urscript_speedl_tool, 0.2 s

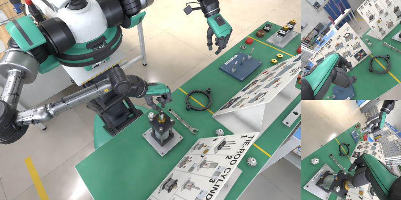R -3 561 387, 25 93 -26, 71 0 70, 0, tips 16 37 122, 17 57 123, 6 44 73, -10 40 65, -21 39 59. L 229 512 635, 1 100 0, -58 0 82, 10, tips 15 -29 124, 15 -64 126, 6 -43 74, -10 -40 66, -22 -39 60. Base. Camera 733, -6 80 60, 100 8 0

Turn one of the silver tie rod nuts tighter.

speedl(in_tool([0.003, 0.000, 0.010, 0.28, 0.00, 0.62]), a=5) # right
rq_move(233) # right
set_thumb([0.000, 0.000, 0.000]) # right
set_index([0.000, 0.000, 0.000]) # right
set_middle([0.000, 0.000, 0.000]) # right
set_ring([0.000, 0.000, 0.000]) # right
set_little([0.000, 0.000, 0.000]) # right
speedl(in_tool([0.000, 0.000, 0.000, 0.00, 0.00, 0.00]), a=5) # left
rq_move(230) # left
set_thumb([0.000, 0.000, 0.000]) # left
set_index([0.000, 0.000, 0.000]) # left
set_middle([0.000, 0.000, 0.000]) # left
set_ring([0.000, 0.000, 0.000]) # left
set_little([0.000, 0.000, 0.000]) # left
set_base([0.000, 0.000, 0.00])
